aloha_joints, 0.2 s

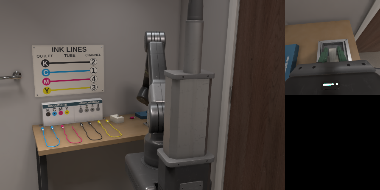R joints 12 56 74 114 -51 113, 620 -251 52, 12 -75 -64, -99 -16 0, 31. Torso joints 471. Base. Camera -938 379 569, 93 -28 -23, -28 -96 2
[0.203, 0.983, 1.283, 1.990, -0.898, 1.980, 0.28, 0.471, 0.000, 0.000, 0.000]

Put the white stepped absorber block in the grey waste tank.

[0.204, 0.984, 1.283, 1.990, -0.897, 1.980, 0.32, 0.471, 0.000, 0.000, 0.000]
